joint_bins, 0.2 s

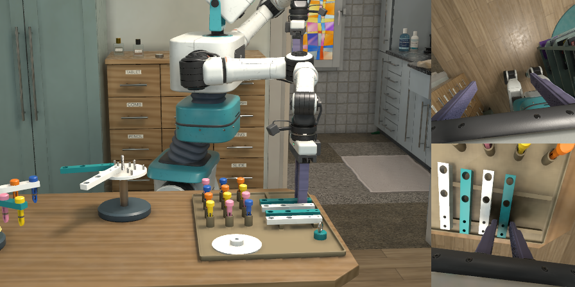R joints 93 -16 100 103 89 80 78, 390 -470 33, 0 0 -100, -27 96 0, 29. L joints 139 48 -101 117 130 -98 69, 320 190 292, 0 0 -100, 0 -100 0, 128. Torso joints 355. Base. Camera 495 -2139 620, -19 95 -25, 98 20 0

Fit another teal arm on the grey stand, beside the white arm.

128 128 128 128 128 128 128 1 128 128 128 128 128 128 128 255 128 128 128 128
